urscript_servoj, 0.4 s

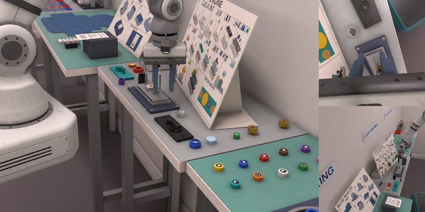R joints 7 22 130 0 28 -65, 450 -52 67, 0 0 -100, -84 54 0, 33. Torso joints 471. Base. Camera -191 -827 481, 57 70 -42, 78 -62 2
servoj([0.1308, 0.3840, 2.2626, -0.0028, 0.4949, -1.1300])
rq_move(179)
set_torso([0.471])
set_base([0.000, 0.000, 0.0000])

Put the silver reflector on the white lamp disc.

servoj([0.2718, 0.4586, 2.2081, -0.0044, 0.4724, -0.8344])
rq_move(174)
set_base([0.000, 0.000, -0.0003])
